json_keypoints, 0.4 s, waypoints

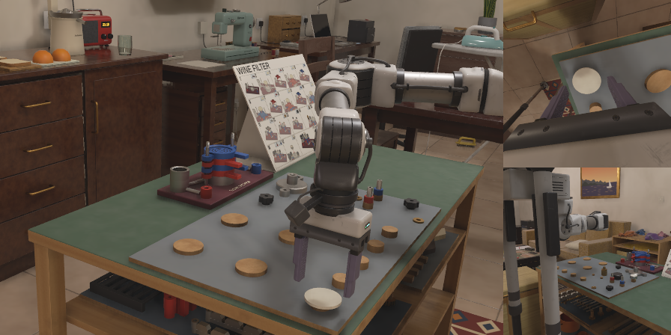R 458 455 57, 0 0 -100, 100 1 0, 72. Base. Camera 153 1233 497, 47 -83 -31, -86 -51 6
{"arm": {"points": [457.3, 455.4, 177.4, 411.6, 455.1, 57.2, 503.8, 455.8, 57.6]}, "base": [0.0, 0.0, 0.000]}

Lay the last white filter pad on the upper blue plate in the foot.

{"arm": {"points": [456.6, 454.3, 156.3, 410.9, 454.0, 36.2, 503.1, 454.6, 36.5]}}
